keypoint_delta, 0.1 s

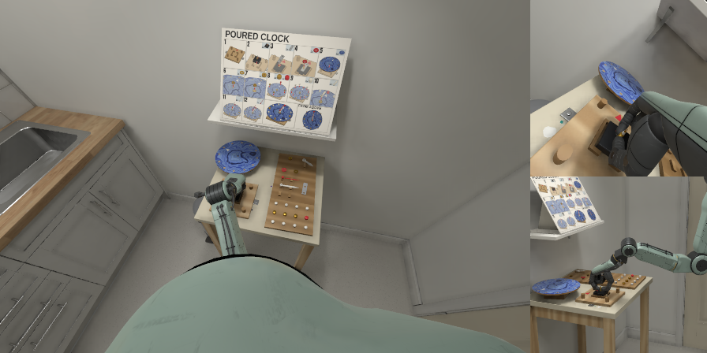R -134 787 501, 5 100 7, 19 -8 98, 0, tips 22 42 128, 25 64 130, 8 54 75, -13 51 67. Base. Head -17 53. Camera 822, 0 80 61, 100 0 0

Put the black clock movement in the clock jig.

R500491500499501496501500505t501507498i502493496m500500500r500499500 B500500500 E500500
